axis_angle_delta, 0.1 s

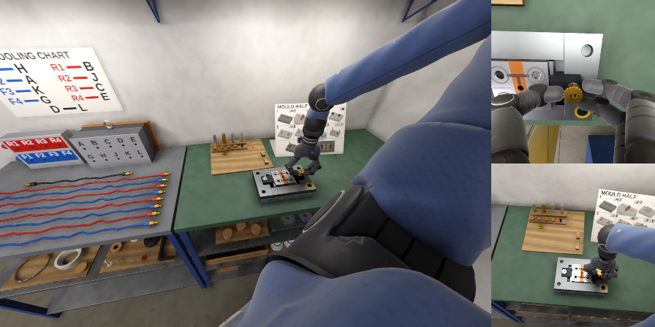R 341 -643 68, -1 0 -100, -59 -81 1, 22, tips 0 -24 158, 15 22 160, -15 17 159. Base. Head -44 40. Camera 114 -67 609, 55 -52 -65, -69 -72 0

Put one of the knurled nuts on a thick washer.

position: -0.1 0.0 0.1; rotation: 0.00 0.00 1.00 24.5; gripper: 1.7; thumb: 0.0 0.6 0.0; index: 0.0 -0.5 0.0; middle: 0.0 0.1 0.1
base: 0.0 0.0 0.0
head: 0.1 0.0
